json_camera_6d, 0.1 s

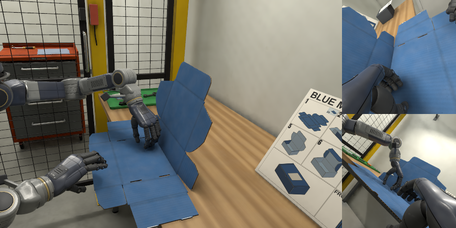R -229 172 701, 38 41 83, 43 -87 23, 67, tips 15 5 124, 21 87 125, 4 87 125, -12 88 122, -28 89 109. L -102 100 884, -5 91 41, -74 -31 60, 33, tips 15 -23 124, 21 -71 125, 4 -71 125, -13 -72 122, -27 -74 109. Base. Camera 1321, 6 -91 -40
{"right": {"position": [-0.229, 0.172, 0.701], "rotation": [-0.820, -0.272, 0.504, 0.431, -0.873, 0.230], "gripper": 0.067, "thumb": [0.015, 0.005, 0.124], "index": [0.021, 0.087, 0.125], "middle": [0.004, 0.087, 0.125], "ring": [-0.012, 0.088, 0.122], "little": [-0.028, 0.089, 0.109]}, "left": {"position": [-0.102, 0.100, 0.884], "rotation": [-0.675, 0.270, -0.687, -0.736, -0.310, 0.602], "gripper": 0.033, "thumb": [0.015, -0.023, 0.124], "index": [0.021, -0.071, 0.125], "middle": [0.004, -0.071, 0.125], "ring": [-0.013, -0.072, 0.122], "little": [-0.027, -0.074, 0.109]}, "base": [0.000, 0.000, 0.000]}

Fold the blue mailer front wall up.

{"right": {"position": [-0.229, 0.174, 0.702], "rotation": [-0.823, -0.273, 0.499, 0.429, -0.874, 0.229], "gripper": 0.059, "thumb": [0.015, 0.010, 0.124], "index": [0.021, 0.082, 0.125], "middle": [0.004, 0.083, 0.125], "ring": [-0.012, 0.084, 0.122], "little": [-0.028, 0.085, 0.109]}, "left": {"position": [-0.103, 0.113, 0.889], "rotation": [-0.674, 0.267, -0.689, -0.737, -0.313, 0.599], "gripper": 0.035, "thumb": [0.018, -0.024, 0.125], "index": [0.021, -0.075, 0.126], "middle": [0.004, -0.071, 0.126], "ring": [-0.013, -0.071, 0.122], "little": [-0.027, -0.073, 0.109]}, "base": [0.000, 0.000, 0.000]}
